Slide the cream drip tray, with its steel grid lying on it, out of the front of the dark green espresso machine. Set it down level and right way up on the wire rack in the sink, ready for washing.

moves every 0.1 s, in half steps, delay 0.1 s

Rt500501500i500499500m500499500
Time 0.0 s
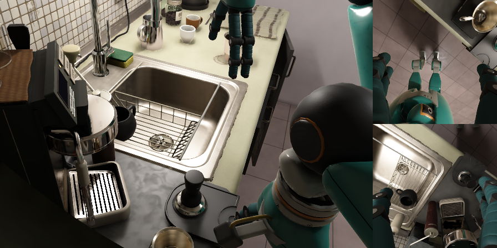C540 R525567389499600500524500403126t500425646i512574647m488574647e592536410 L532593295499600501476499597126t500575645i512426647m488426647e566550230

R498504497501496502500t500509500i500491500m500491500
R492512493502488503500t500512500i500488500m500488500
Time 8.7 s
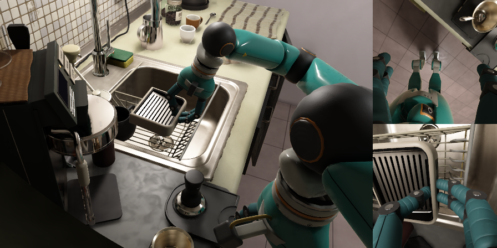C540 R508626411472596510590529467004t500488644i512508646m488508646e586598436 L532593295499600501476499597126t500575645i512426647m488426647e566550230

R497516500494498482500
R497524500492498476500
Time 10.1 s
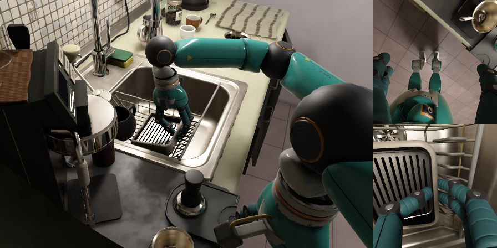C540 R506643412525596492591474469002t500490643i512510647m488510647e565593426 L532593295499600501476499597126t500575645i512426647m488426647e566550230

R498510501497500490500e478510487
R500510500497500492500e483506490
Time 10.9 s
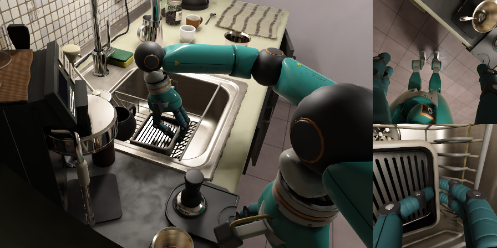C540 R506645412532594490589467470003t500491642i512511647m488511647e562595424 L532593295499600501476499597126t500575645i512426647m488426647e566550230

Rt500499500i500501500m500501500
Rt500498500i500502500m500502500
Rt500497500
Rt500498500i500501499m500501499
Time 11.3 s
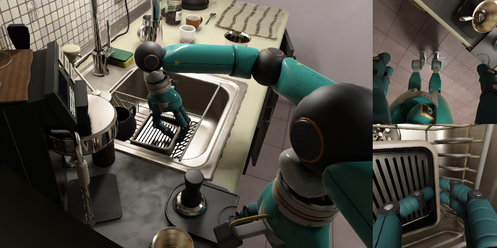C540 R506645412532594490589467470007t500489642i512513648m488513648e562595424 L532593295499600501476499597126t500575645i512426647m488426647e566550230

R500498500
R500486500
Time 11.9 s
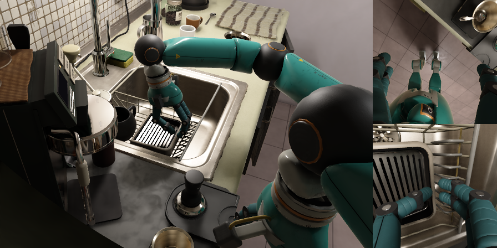C540 R506636412529595490590469470009t500488642i512513647m488513647e564586425 L532593295499600501476499597126t500575645i512426647m488426647e566550230

R515438496510502530500t500497503i500502500m500502500
R516440495511502534500
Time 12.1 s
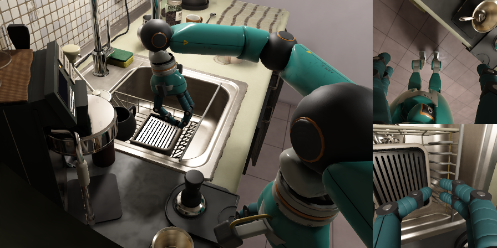C540 R507628412520598493592479468012t500486644i512516647m488515647e571577427 L532593295499600501476499597126t500575645i512426647m488426647e566550230

R517446492511502534500t500498501
R514456492508502527500
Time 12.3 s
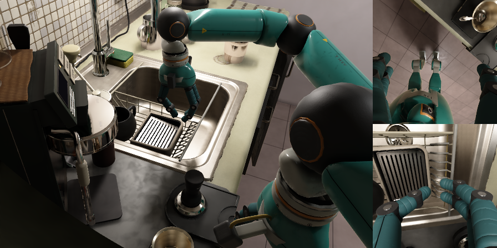C540 R508622412506600498594493467014t500484645i512516647m488516647e580564427 L532593295499600501476499597126t500575645i512426647m488426647e566550230

R509468496504500519500
R504484499503500510500
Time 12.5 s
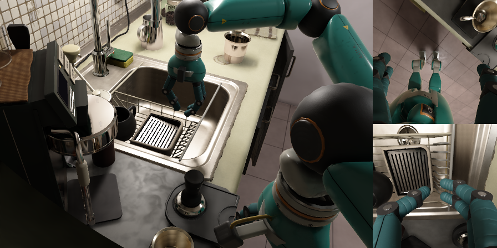C540 R510617411497600501594503466015t500484645i512516647m488516647e585557425 L532593294499600501476499597126t500575645i512426647m488426647e566550230

hold
hold
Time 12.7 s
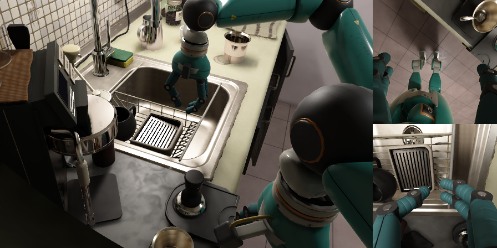C540 R510616411494600502594506466015t500484645i512516647m488516647e586555425 L532593295499600501476499597126t500575645i512426647m488426647e566550230

R498500501
Rt500495500i500504500m500504500
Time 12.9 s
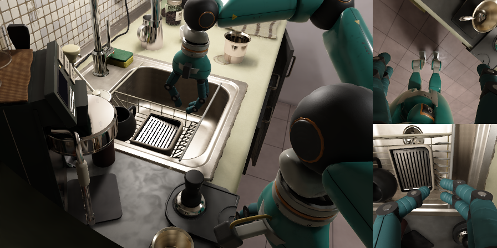C540 R510616411494600502594506466015t500484645i512516647m488516647e586556425 L532593295499600501476499597126t500575645i512426647m488426647e566550230

Rt500487500i500512500m500513500
Rt500479500i500520500m500520500
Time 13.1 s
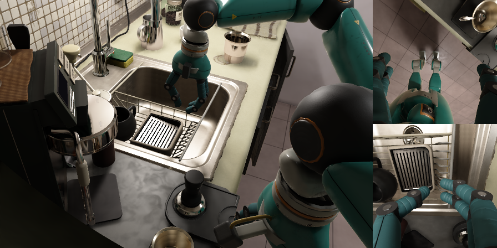C540 R510616411494600502594506466019t500481645i512517647m488517647e586556425 L532593295499600501476499597126t500575645i512426647m488426647e566550230

Rt500477500i500524500m500524500
hold
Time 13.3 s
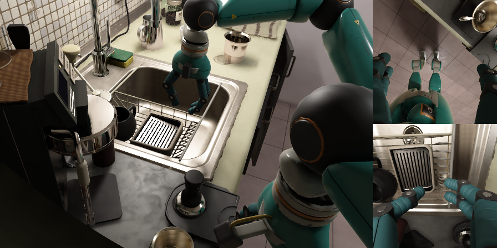C540 R510616411494600502594506466044t500469645i512529647m488529647e586556425 L532593295499600501476499597126t500575645i512426647m488426647e566550230

hold
hold
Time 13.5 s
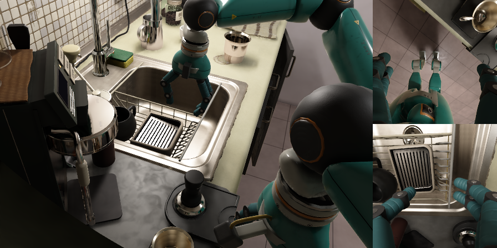C540 R510616411494600502594506466066t500458645i512541647m488541647e586556425 L532593295499600501476499597126t500575645i512426647m488426647e566550230

hold
hold
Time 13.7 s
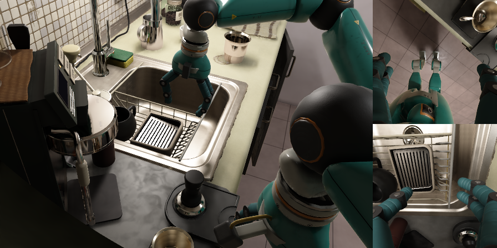C540 R510616411494600502594506466069t500456645i512543647m488543647e586556425 L532593295499600501476499597126t500575645i512426647m488426647e566550230

hold
hold
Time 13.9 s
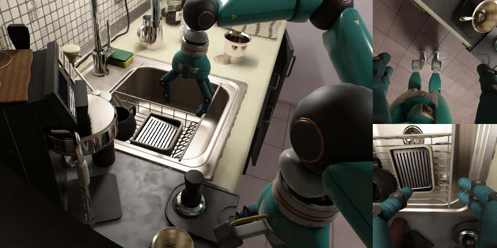C540 R510616411494600502594506466070t500456645i512543647m488543647e586556425 L532593295499600501476499597126t500575645i512426647m488426647e566550230

hold
hold
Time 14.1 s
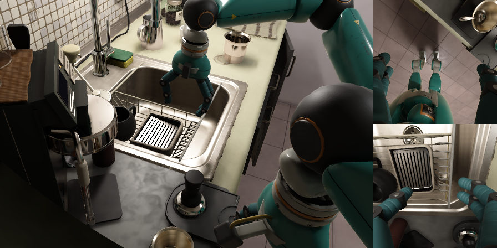C540 R510616411494600502594506466070t500456645i512543647m488543647e586556425 L532593295499600501476499597126t500575645i512426647m488426647e566550230

hold
hold
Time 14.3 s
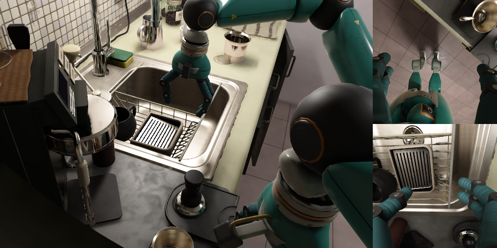C540 R510616411494600502594506466070t500456645i512543647m488543647e586556425 L532593295499600501476499597126t500575645i512426647m488426647e566550230

done
